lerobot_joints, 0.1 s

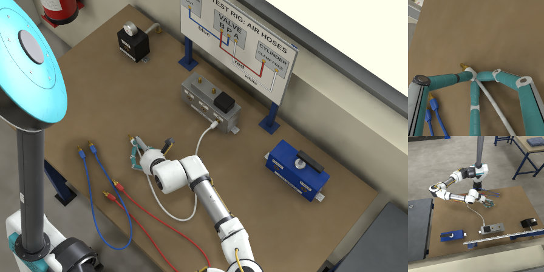R joints 122 49 -100 121 -78 36 -6, 526 81 13, 21 73 -65, -17 -62 -76, 7, tips 0 -13 200, 8 3 199, -9 3 199. Torso joints 137. Base. Camera 82 -546 1556, 36 28 -89, 66 -75 3
{"j1.pos": 121.8, "j2.pos": 49.3, "j3.pos": -100.4, "j4.pos": 121.3, "j5.pos": -78.2, "j6.pos": 36.3, "j7.pos": -5.9, "grip.pos": 4, "thumb_x.pos": 0.0, "thumb_y.pos": -12.8, "thumb_z.pos": 200.4, "index_x.pos": 7.9, "index_y.pos": 3.4, "index_z.pos": 199.4, "middle_x.pos": -8.5, "middle_y.pos": 2.8, "middle_z.pos": 199.4, "t1.pos": 137.1, "forward.pos": 0.0, "left.pos": 0.0, "turn_left.pos": 0.0}

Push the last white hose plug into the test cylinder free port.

{"j1.pos": 122.1, "j2.pos": 48.8, "j3.pos": -100.3, "j4.pos": 121.1, "j5.pos": -78.0, "j6.pos": 37.0, "j7.pos": -5.6, "grip.pos": 0, "thumb_x.pos": 0.0, "thumb_y.pos": -0.5, "thumb_z.pos": 197.0, "index_x.pos": -1.8, "index_y.pos": -0.9, "index_z.pos": 196.2, "middle_x.pos": 1.5, "middle_y.pos": -1.0, "middle_z.pos": 196.1, "t1.pos": 136.6, "forward.pos": 0.0, "left.pos": 0.0, "turn_left.pos": 0.0}
